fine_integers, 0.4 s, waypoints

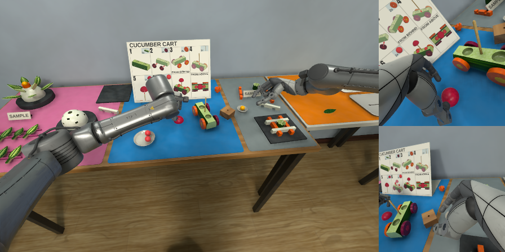R 693 -346 137, 1 71 -71, 100 -1 0, 17, tips 15 28 134, 17 74 135, 7 47 81, -11 44 71. L 735 -14 44, 0 -7 -100, -97 25 -2, 33, tips 14 -17 124, 16 -85 125, 6 -47 80, -11 -43 72. Base. Camera 138 -10 556, 71 -6 -71, -9 -100 0
69271,-34561,13707,-17674,-17577,-7317,1687,1474,2750,13442,1674,7400,13536,713,4713,8058,-1072,4355,7079,73504,-1369,4374,18886,-24514,902,3256,1397,-1688,12420,1642,-8459,12530,631,-4670,8045,-1095,-4331,7154,0,0,0

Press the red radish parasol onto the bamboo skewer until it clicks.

69273,-34555,13735,-17606,-17632,-7269,1650,1522,2741,13443,1666,7416,13534,710,4709,8062,-1074,4354,7088,73504,-1369,1774,18878,-24497,936,3272,1337,-1686,12415,1603,-8439,12559,629,-4672,8056,-1097,-4330,7165,-42,-68,4
